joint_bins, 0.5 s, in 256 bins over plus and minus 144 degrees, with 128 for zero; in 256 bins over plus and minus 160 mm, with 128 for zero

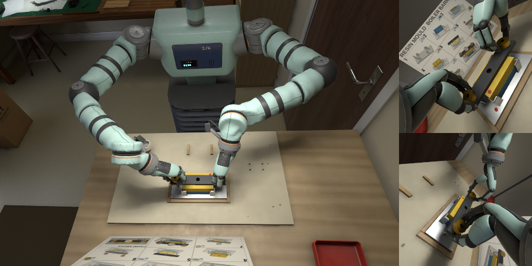R joints 89 48 -70 76 135 -73 -24, 576 -73 975, 0 1 -100, 10 100 1, 25, tips 13 19 105, 20 59 106, 5 54 105. L joints 99 53 -84 102 84 -70 84, 570 73 975, 0 -1 -100, -96 27 0, 23, tips 12 -20 105, 20 -56 106, 6 -56 106. Torso joints 223. Base. Camera 907 63 1683, -59 -7 -81, -2 100 -7

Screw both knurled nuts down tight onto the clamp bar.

132 134 120 141 107 144 160 0 133 158 112 125 110 120 127 114 122 122 130 134 123 142 140 82 8 132 98 112 125 147 121 127 146 120 128 128 128 128
